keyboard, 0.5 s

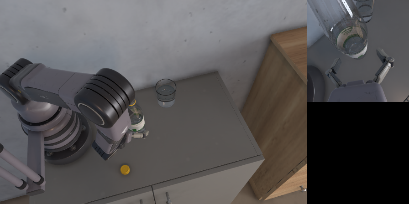R -116 776 429, 25 71 65, 95 -5 -31, 92. Camera 853, -5 82 57, 100 6 0

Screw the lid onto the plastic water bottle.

> a40 f21 s95 k26 e11 j12 x36
